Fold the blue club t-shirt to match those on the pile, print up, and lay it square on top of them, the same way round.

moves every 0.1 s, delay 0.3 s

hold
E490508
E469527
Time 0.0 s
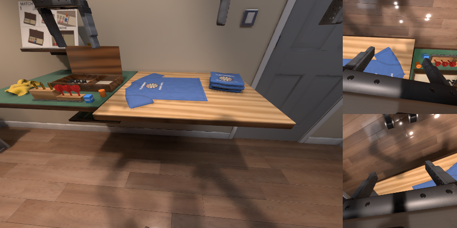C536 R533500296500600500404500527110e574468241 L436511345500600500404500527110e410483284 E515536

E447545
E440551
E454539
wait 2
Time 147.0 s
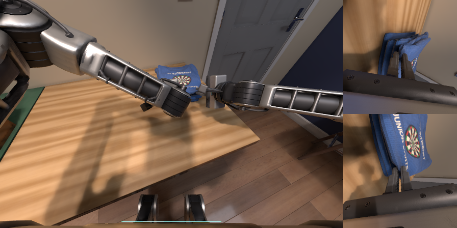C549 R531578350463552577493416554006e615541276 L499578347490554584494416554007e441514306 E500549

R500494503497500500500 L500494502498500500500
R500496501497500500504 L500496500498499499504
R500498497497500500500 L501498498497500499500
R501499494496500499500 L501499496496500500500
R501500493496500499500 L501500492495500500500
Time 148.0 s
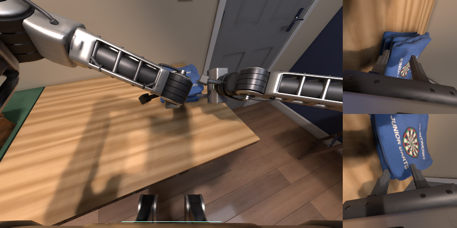C549 R531574349464560571493422562048e615536277 L499575345491562578493422562048e438512305 E500549

R502495490493500499500 L502495490493500499500e498493498
R501491490493500500500 L501491491493500499500
R501487491493500500500 L501487492494500499500
R500486493494500499500 L500486493494500499500
R500491497496500499500e498490502 L500491496
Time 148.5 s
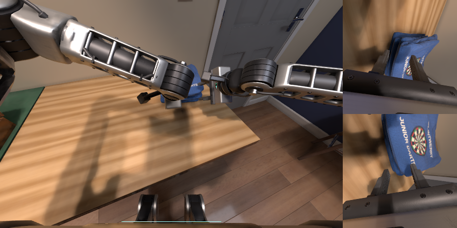C549 R532574343465569563491431571048e616533276 L500574339492572569491431572048e436510304 E500549

R500497499 L500497499498500500500
hold
L501500501
hold
R500499500500500500503 L500499500500500500503
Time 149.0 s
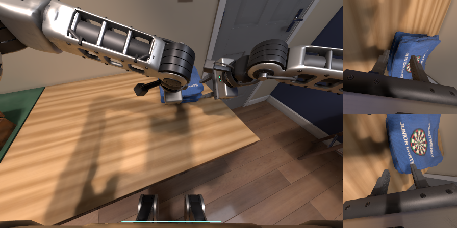C549 R532569340465575557491437577048e616528277 L500569336493578562491437577048e434508303 E500549

R502495500 L500495499
R504490500499500499505 L499489498498500500505
R507486499498501498500 L498483497497500500500
R509483499497501498507 L497479497496500499507
R511480499496502498500 L496476497495500499500
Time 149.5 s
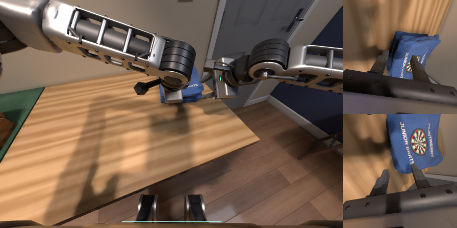C549 R532568340465575557491437577051e616528276 L500568336493578562491437577051e434507303 E500549

R513478500496502497507 L494474497495499499508
R515477501496502497500 L493473495494500499500
R517476502496502496511 L491471495493500500511
R519477503495502496500 L488472497493500500500e489488491
R520479506495502496510 L485473499493500499510e487489490
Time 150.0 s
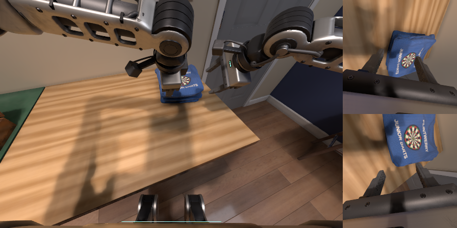C549 R537558339470579553490442581070e616523275 L498557334493583556490444582071e430503301 E500549

R522481507496502496500 L482474500492500499500
R523481507496502496509 L480476502492500499508
R524483507496502496500 L478478504493500499500
R523486507497501496506e499490498 L477481506494500499507
R521489507497501496500 L479484506494499499500
